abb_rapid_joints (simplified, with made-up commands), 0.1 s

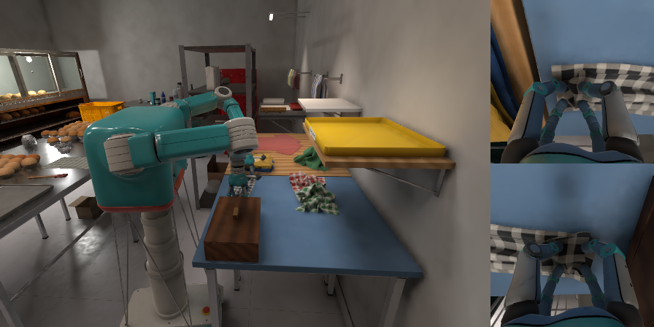R joints 100 16 -101 96 -86 61 63, 353 26 17, 0 -1 -100, -82 -57 1, 41, tips 0 -27 123, 27 0 123, 0 27 123, -28 0 123. L joints 92 61 -109 114 -92 56 14, 405 251 16, 0 0 -100, 57 -82 0, 26, tips 0 21 122, 20 0 122, 0 -19 122, -21 0 122. Torso joints 406. Base. Camera 327 -928 567, 6 92 -38, 100 -7 -2
T_ROB_R: MoveAbsJ [99.9,15.8,-101.2,96.2,-85.5,61.4,62.7], v10, fine, tool0;
T_ROB_R: g_MoveTo 41.1;
T_ROB_R: Set_thumb [0.0,-27.5,123.4];
T_ROB_R: Set_index [26.9,0.0,123.3];
T_ROB_R: Set_middle [0.0,27.0,123.3];
T_ROB_R: Set_ring [-27.6,0.0,123.1];
T_ROB_L: MoveAbsJ [92.2,61.1,-109.4,114.4,-92.0,56.2,14.3], v10, fine, tool0;
T_ROB_L: g_MoveTo 26.5;
T_ROB_L: Set_thumb [0.0,20.7,122.3];
T_ROB_L: Set_index [20.1,0.0,122.3];
T_ROB_L: Set_middle [0.0,-19.2,121.7];
T_ROB_L: Set_ring [-20.5,0.0,121.9];
Set_torso [406.3];
Set_base [0.0,0.0,0.0];

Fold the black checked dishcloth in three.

T_ROB_R: MoveAbsJ [100.2,16.1,-100.9,96.6,-85.2,61.6,62.7], v20, fine, tool0;
T_ROB_R: g_MoveTo 41.7;
T_ROB_R: Set_thumb [0.0,-28.1,123.8];
T_ROB_R: Set_index [27.6,0.0,123.4];
T_ROB_R: Set_middle [0.0,27.5,123.4];
T_ROB_R: Set_ring [-27.4,0.0,123.6];
T_ROB_L: MoveAbsJ [92.4,61.3,-109.2,114.4,-91.5,56.5,14.1], v20, fine, tool0;
T_ROB_L: g_MoveTo 27.5;
T_ROB_L: Set_thumb [0.0,20.6,122.6];
T_ROB_L: Set_index [20.3,0.0,122.4];
T_ROB_L: Set_middle [0.0,-19.2,121.8];
T_ROB_L: Set_ring [-20.7,0.0,122.4];
